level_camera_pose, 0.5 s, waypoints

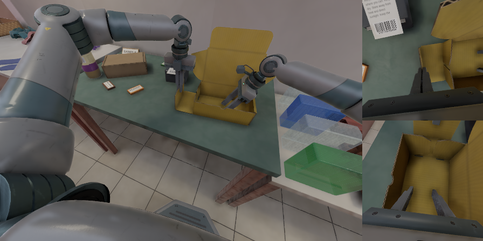R 217 446 470, -41 90 12, 29 0 96, 64. L -7 389 549, -1 100 0, 96 1 -29, 2. Base. Head 17 49. Camera 464, 0 76 65, 100 0 0
R554612368459590512529500596064 L498597387499600500596501471002 B500500500 E500500

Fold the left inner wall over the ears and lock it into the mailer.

R554616367460591512529501596064 L507583385500600500596500471000 B501500500 E499500
